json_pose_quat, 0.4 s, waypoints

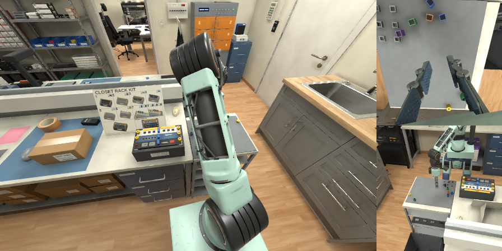R 545 -143 139, 0 0 -100, 97 23 0, 36. Base. Camera -1 118 676, 67 -14 -72, -21 -98 0
{"arm": {"position": [0.545, -0.143, 0.139], "rotation": [0.001, 0.619, 0.786, -0.002], "gripper": 0.036}, "base": [0.000, 0.000, 0.000]}

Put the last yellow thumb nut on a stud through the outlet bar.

{"arm": {"position": [0.560, -0.259, 0.120], "rotation": [0.005, 0.424, 0.905, 0.001]}}
